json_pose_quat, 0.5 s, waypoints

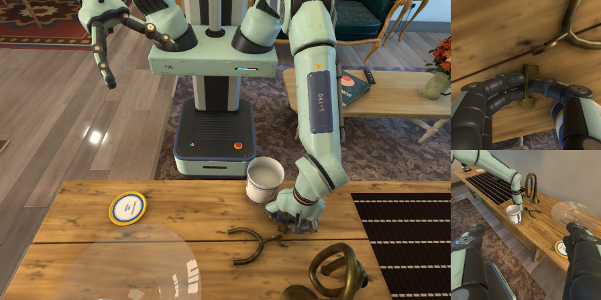R 485 -162 355, 57 64 -52, 71 -70 -10, 152, tips 0 -92 177, 15 90 178, -15 90 178. L 751 241 2, 0 0 -100, -27 -96 0, 4, tips 0 15 158, 15 -12 160, -15 -12 160. Camera 994 43 653, -62 1 -79, -1 100 2
{"right": {"position": [0.485, -0.162, 0.355], "rotation": [0.227, -0.814, -0.312, -0.435], "gripper": 0.152, "thumb": [0.000, -0.092, 0.177], "index": [0.015, 0.090, 0.178], "middle": [-0.015, 0.090, 0.178]}, "left": {"position": [0.751, 0.241, 0.002], "rotation": [0.001, -0.991, 0.135, 0.001], "gripper": 0.004, "thumb": [0.000, 0.015, 0.158], "index": [0.015, -0.012, 0.160], "middle": [-0.015, -0.012, 0.160]}}

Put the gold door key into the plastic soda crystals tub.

{"left": {"position": [0.750, 0.240, 0.046], "rotation": [0.000, -0.991, 0.135, 0.001], "gripper": 0.000, "thumb": [0.000, 0.011, 0.157], "index": [0.015, -0.009, 0.159], "middle": [-0.015, -0.009, 0.159]}}
